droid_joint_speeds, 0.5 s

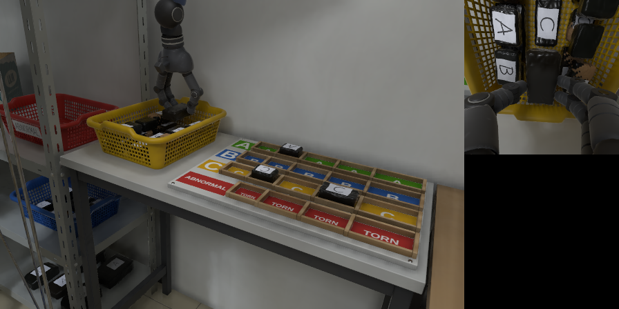R joints 78 26 -108 109 -69 -27 75, 656 -36 98, 17 2 -98, -11 99 0, 49, tips 0 -36 177, 15 34 178, -15 35 178. Torso joints 890. Base. Camera -123 -772 398, 76 52 -39, 59 -81 5

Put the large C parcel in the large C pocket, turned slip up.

[0.24, 0.17, -0.14, 0.13, -0.08, 0.71, -0.14, 0.78, 0.000, 0.000, 0.000, 0.000, 0.000, 0.000, 0.000, 0.000, 0.000, 0.000, 0.000, 0.000, 0.000]
